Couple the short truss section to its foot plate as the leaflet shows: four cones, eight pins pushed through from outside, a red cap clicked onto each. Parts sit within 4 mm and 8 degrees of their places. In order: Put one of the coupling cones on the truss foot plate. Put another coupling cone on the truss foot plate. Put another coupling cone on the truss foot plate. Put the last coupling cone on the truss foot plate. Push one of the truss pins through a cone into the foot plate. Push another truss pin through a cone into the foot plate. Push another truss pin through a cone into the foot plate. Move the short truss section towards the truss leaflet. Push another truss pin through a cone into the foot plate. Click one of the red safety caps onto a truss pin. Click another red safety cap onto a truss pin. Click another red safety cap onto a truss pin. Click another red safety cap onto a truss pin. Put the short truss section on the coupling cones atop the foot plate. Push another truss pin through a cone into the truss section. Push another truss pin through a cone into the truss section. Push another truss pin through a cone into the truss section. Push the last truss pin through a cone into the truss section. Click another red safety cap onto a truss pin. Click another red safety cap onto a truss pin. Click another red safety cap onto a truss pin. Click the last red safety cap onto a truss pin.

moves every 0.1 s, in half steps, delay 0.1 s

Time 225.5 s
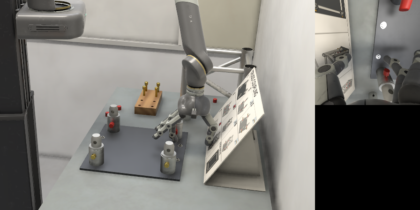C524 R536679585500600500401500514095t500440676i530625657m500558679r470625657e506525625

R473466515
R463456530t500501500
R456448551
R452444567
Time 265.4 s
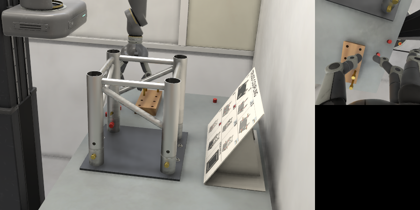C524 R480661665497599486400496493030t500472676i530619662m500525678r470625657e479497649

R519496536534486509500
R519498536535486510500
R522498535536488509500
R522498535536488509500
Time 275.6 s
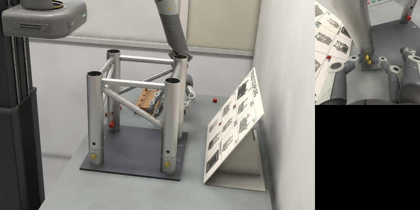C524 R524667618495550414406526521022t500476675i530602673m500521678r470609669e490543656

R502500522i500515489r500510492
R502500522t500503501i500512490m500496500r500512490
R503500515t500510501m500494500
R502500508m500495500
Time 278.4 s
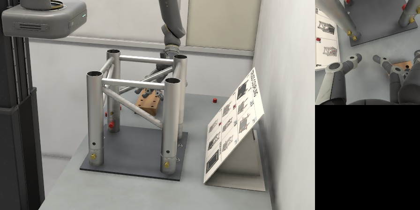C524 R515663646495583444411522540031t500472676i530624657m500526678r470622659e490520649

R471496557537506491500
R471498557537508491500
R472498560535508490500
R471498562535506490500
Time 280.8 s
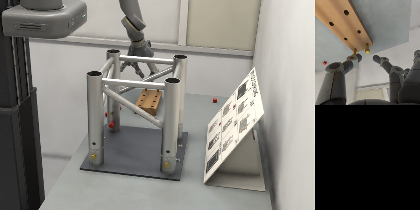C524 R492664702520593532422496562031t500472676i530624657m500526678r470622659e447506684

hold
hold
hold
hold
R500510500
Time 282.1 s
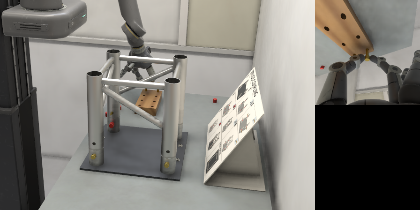C524 R492671701519593531422496562014t500480675i530625657m500517677r470621661e449513687

Rt500523490i500494505m500466483r500498502
Rt500528486i500491507m500460477r500494505
Rt500527487i500492507r500493505
Rt500526487i500492506m500462478r500492506
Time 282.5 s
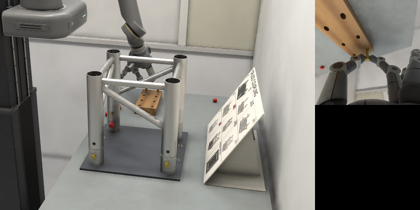C524 R492671701519593531422496562009t500482675i530618662m500515676r470618663e449513687

Rt500525488i500492505m500463479r500494504
R500498500t500524488i500492505m500464480r500493504
R500488500i500492505r500495503
R498476499i500492505r500494503
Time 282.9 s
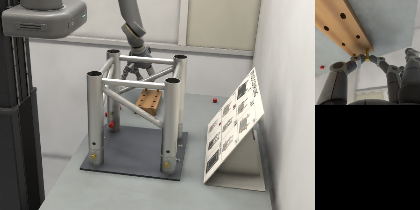C524 R492671701520593531422496562009t500483675i530608669m500515677r470608670e449513687

R498462499i500493504r500494503
R501452498
R504448497500502500500t500524489r500494503
R505450491499504502500i500498501r500494503
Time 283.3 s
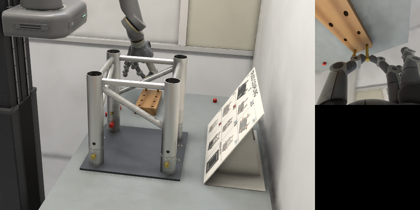C524 R492663701520593532422496562009t500483675i530600674m500515677r470601673e448505684

R523458467497514501500
R542468441493526501500e513468473
R553474424490534501500
R558474420491536500500t500523489i500498500m500465481r500498500
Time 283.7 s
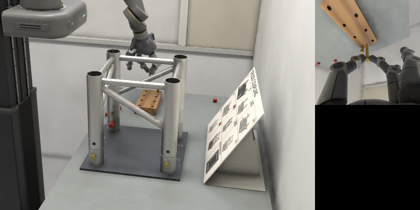C524 R497654694523594527429497570008t500483675i530599675m500515677r470596676e449496677

R557476417493536501500
R557474417492534502500t500522489i500498501m500466481
R558474415490534501500i500498501
R558472415491534500500
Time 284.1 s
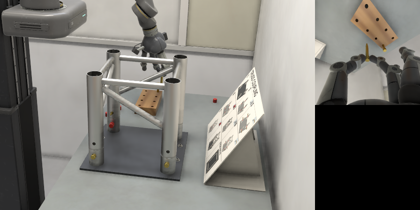C524 R510648676527595514450501587008t500483675i530596675m500515677r470594676e457490667

R555472416493534501500
R556472414492532502500
R557472413494532503500
R554472414495532502500
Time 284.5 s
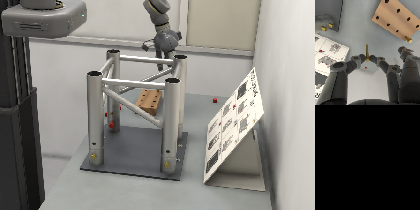C524 R522642657529596501474507596008t500483675i530595676m500515677r470594676e467484652

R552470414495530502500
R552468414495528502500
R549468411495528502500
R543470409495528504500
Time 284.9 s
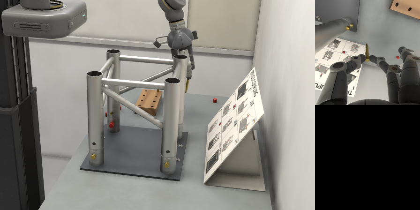C524 R534636637526596491497511599008t500483675i530595676m500515677r470594676e474481633

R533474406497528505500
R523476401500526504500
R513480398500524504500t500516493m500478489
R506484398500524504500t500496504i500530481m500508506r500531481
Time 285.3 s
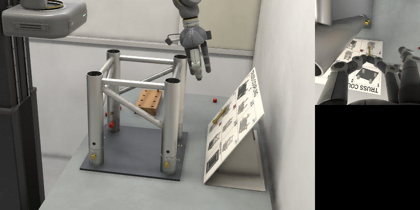C524 R542630616520597484518513598000t500488672i530595676m500505673r470594676e477479617

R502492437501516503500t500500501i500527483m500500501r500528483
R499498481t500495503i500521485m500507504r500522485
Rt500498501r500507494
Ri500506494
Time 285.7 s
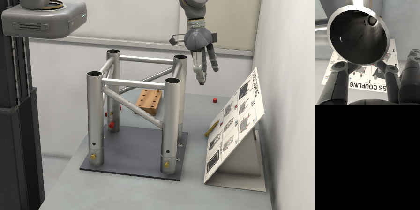C524 R543628602516597482529513595000t500486675i530619662m500508676r470620661e477478608

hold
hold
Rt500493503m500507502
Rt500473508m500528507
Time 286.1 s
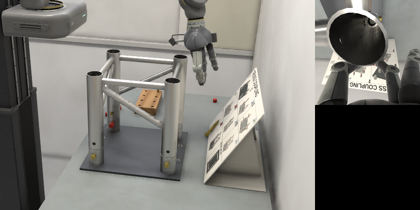C524 R542628602516597482528513595005t500485676i530619662m500513678r470624657e477478608

Rt500450507m500554505
Rt500434499m500565498
Rt500448494m500550493
hold
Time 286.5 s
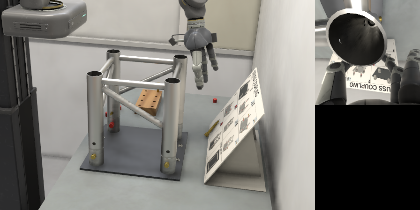C524 R542628602516597482528513595098t500441684i530619662m500563685r470625657e477478608

Rt500483494
hold
Rt500497498m500500499
R504502505500498500500t500509499m500491500
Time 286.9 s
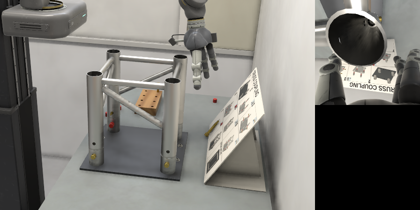C524 R542628602516597482528513595152t500409677i530619662m500590678r470625657e477478608

R509504512498496499500t500511499m500488500
R512506516499494497500t500510499m500489500
R514506517499494497500t500509499m500489499
R515506515498494499500t500508500m500489500
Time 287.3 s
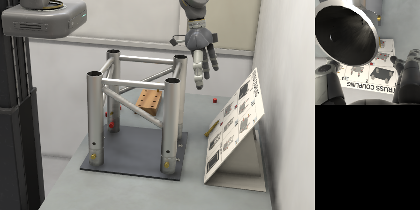C524 R544629604518597482526513596135t500419676i530619662m500578679r470625657e478479610

R514506517498494499500t500507500m500489500
R513508518499494497500t500506500m500488500
R512506516499496497500t500507500m500489500
R513506514499496497500t500508500m500488500
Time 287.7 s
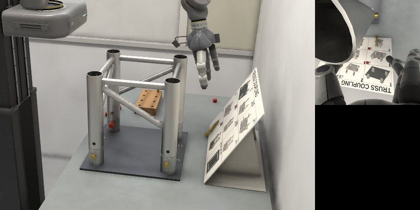C524 R547630608519596482522514597113t500428676i530619662m500564678r470625657e480481613

R515506515497494496500t500508500m500488500
R512506516496494498500t500509500m500488498
R511506517498494499500t500509500m500488492
R514508517499494497500t500510500m500488486
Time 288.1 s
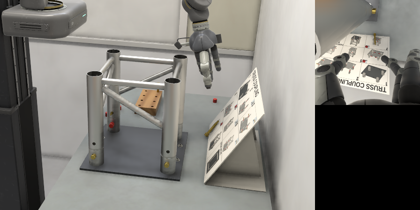C524 R550632612522596481518515597090t500436676i530619662m500549678r470625657e481483616

R515508515499494497500t500510500m500488485
R512506516498494499500t500509500m500490490
R511506517498494499500t500510495m500490495
R512506516499494497500t500511490m500491499
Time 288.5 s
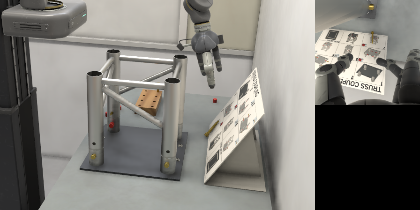C524 R553633615524595481514516598063t500447676i530619662m500533661r470625657e482485619

R513508514499494497500t500512485m500495499
R511508513498494499500t500513486m500495500
R512510511498496499500t500510491m500497500
R510510510499496497500t500508495
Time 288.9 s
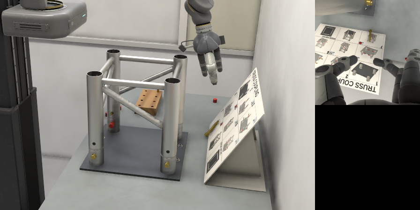C524 R556635619525595481509517598039t500463662i530619662m500525660r470625657e484488621

R509510509499496497500t500506499
R508510507t500505500
R508512507498498499500
R506514506498496499500t500504499i500505496m500496498r500499501
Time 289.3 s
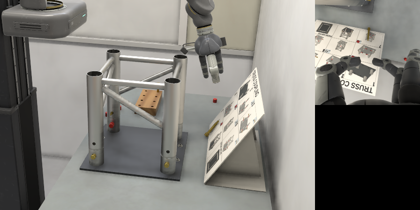C524 R558637621527594481507518598028t500471657i530619662m500522660r470625657e485490623

R505516503t500503500i500506495m500501500r500500499
R504516500t500502500i500504496m500497499r500499501
R504516500t500501501i500503497m500502501r500501499
R504516500501498498500r500504496
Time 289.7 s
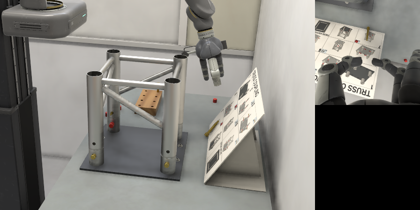C524 R559641622528594481506519598024t500474657i530623659m500521659r470622659e487493625

R504518497r500503497
R502518496r500503497
R502518496
R502518496
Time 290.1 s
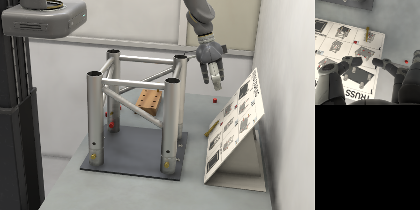C524 R560644621528594481505518598024t500475658i530624657m500522660r470622659e488496626

R500520496
R500520496
R502518496
R502518496
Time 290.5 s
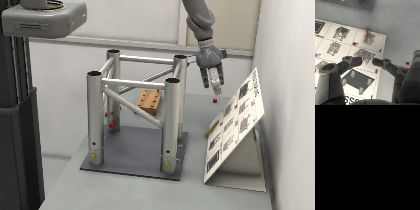C524 R560649620528594481505518598024t500475658i530624657m500522660r470622659e490500627

R502520496
R503520495
R503520495
R500520496
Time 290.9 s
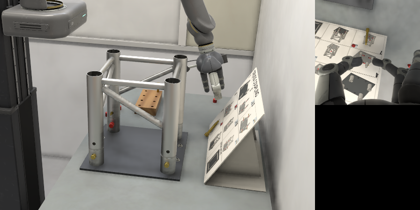C524 R561653619529594481505518598024t500475658i530624657m500522660r470622659e492503628

R500520496
R501522494
R499524493
R499526490
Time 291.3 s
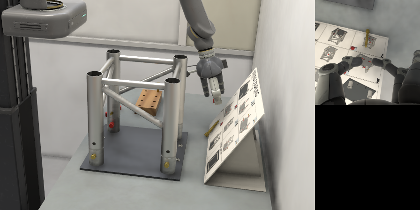C524 R561658618528594481505518598024t500475658i530624657m500522660r470622659e493507628

R499526490
R498528492
R499528493
R499528490
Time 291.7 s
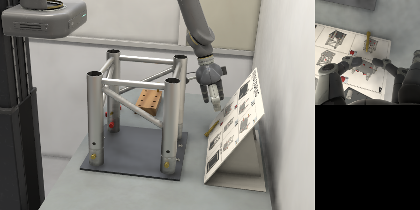C524 R561664616528594481505518598024t500475658i530624657m500522660r470622659e495512629

R499528490
R498524492
R498518495
R499510497
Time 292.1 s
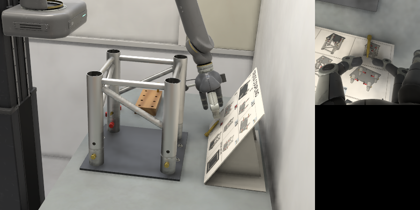C524 R561670614528594481505518598024t500475658i530624657m500522660r470622659e497517630

R499504497
hold
hold
hold
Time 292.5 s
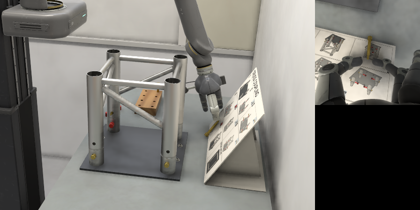C524 R561672614529594481505518598024t500475658i530624657m500522660r470622659e497518630

R496510498t500501500m500499500
R494522499
R494526499
R494524499t500501500
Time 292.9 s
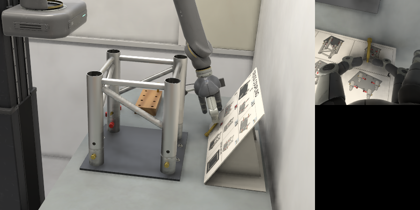C524 R560675614529594481505518598023t500475658i530624657m500522660r470622659e497520631

R495522497
R496520495
R497516496
R500510500
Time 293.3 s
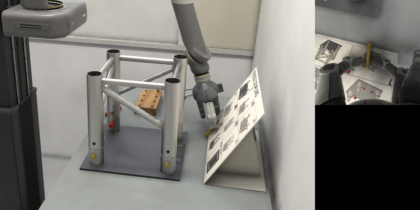C524 R559680613528594481505518598022t500476658i530624657m500522660r470622659e498525633

hold
R500502500
hold
Rt500504500m500495500r500502498
hold
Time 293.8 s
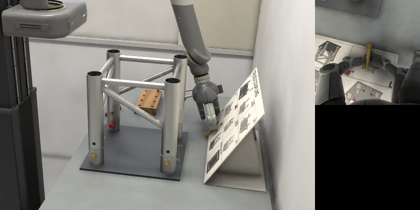C524 R559680613529594481505518598022t500476658i530624657m500522660r470622659e498526634

Rt500504500m500495500
Rt500504500m500495500r500503497
Rm500495500
Rt500503500m500495500
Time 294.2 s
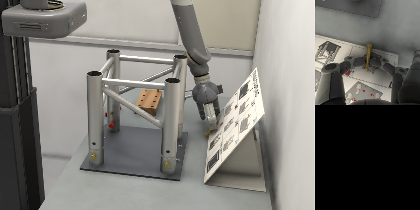C524 R559681613529594481505518598012t500480658i530624657m500516660r470621660e498526634

Rt500504500m500495500
Rt500504500m500495500
Rt500504500m500495500
Rt500501499m500497498
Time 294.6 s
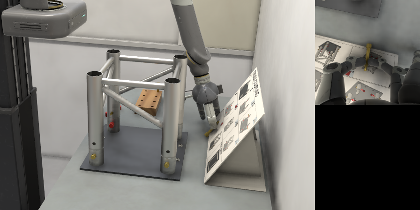C524 R559681613529594481505518598004t500484658i530624657m500511660r470621661e498526634

Rt500504497i500495504m500491494r500501499
Rt500508495i500493506m500486490r500496503
Rt500505497i500492506m500491494r500493506
Rt500503498i500492506m500493496r500493505
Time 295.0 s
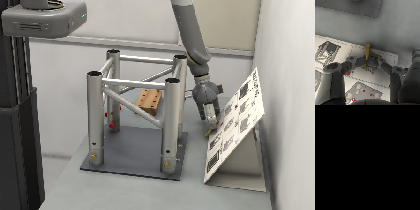C524 R559681613529594481505518598002t500484658i530622659m500510660r470620661e498526634

Ri500492506r500495504
Ri500492505r500496503
Rt500505497i500492505m500491495r500494504
Ri500492505r500497502
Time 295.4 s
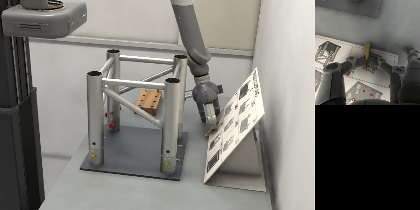C524 R559681613529594481505518598002t500484658i530611668m500510660r470610669e498526634

R500498500i500492505
R499492502t500507497i500492505m500489494r500499501
R498486504t500508496i500493504m500487492
R499482506t500506497i500495502m500489494r500499500
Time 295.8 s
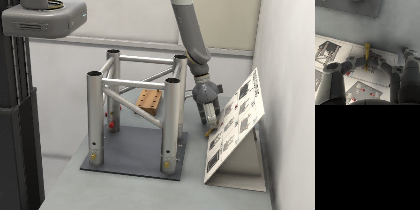C524 R559680613529594481505518598002t500484658i530601674m500510660r470608670e498525634

R498480508t500505498m500491495
R498478508i500498501
R499482506499500502500i500498501r500505497
R501490503t500505497
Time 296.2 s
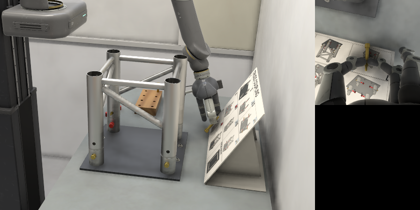C524 R558676615529594481505518598002t500485658i530596676m500510661r470602674e497521634

hold
hold
hold
hold
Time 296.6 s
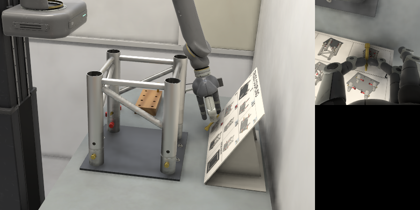C524 R558675615528594481505519598002t500485658i530594677m500510661r470608671e497520633

R499496506
R497494514
R493492526
R491490534
R488488543
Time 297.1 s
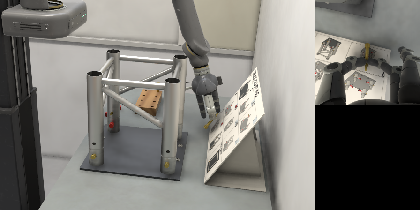C524 R558674618528594481505518598002t500485658i530594677m500510661r470608670e496519636

R485490549
R481494547503500506500
R479500543507502513500
R480506532509502521500m500490494
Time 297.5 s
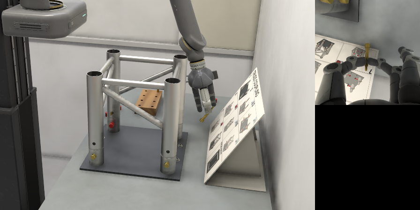C524 R554672629526595482505518598002t500485658i530594677m500510661r470608670e493517640

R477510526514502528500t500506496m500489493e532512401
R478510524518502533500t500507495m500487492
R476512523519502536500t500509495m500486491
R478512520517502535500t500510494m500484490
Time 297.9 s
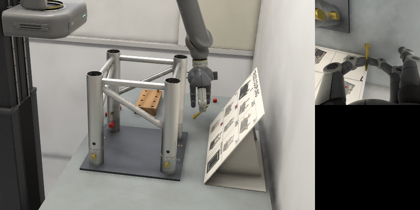C524 R548674636508599490503510599002t500485658i530594677m500509661r470608670e499519622

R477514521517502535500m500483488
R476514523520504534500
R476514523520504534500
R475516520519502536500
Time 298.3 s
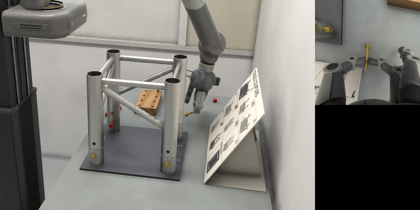C524 R543676641482598503504498600002t500485658i530594677m500509661r470608670e503531607

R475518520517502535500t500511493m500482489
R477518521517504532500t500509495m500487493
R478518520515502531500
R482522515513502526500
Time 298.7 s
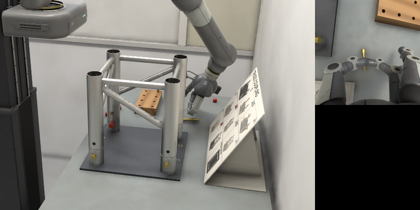C524 R537680646458589515508487599000t500487657i530594677m500504657r470608670e504547603

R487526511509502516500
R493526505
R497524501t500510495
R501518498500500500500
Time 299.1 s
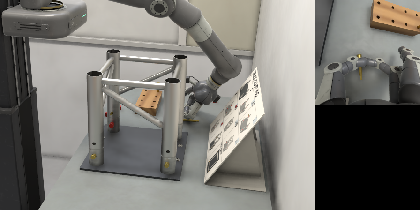C524 R534684649447582522511481598000t500487657i530594677m500505657r470608670e503561606

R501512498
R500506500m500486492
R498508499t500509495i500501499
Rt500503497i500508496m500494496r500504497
